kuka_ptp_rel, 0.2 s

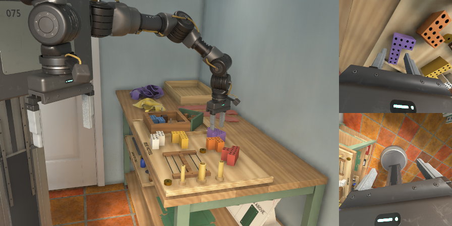R joints 113 18 -98 135 -74 15 -152, 366 -122 347, 0 0 -100, 0 -100 0, 110. L joints 79 80 -123 68 -48 13 67, 320 732 82, 0 1 -100, -30 -96 -1, 49. Torso joints 839. Base. Camera 858 -491 593, -52 79 -33, 83 56 3

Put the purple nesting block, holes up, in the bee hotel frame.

R: PTP_REL {A1 0.01, A2 0.04, A3 0.02, A4 0.11, A5 0.02, A6 -0.02, A7 0.08}
L: PTP_REL {A1 -2.03, A2 -0.83, A3 -0.04, A4 -0.91, A5 2.18, A6 0.74, A7 0.70}
L: GRIP(9.0)
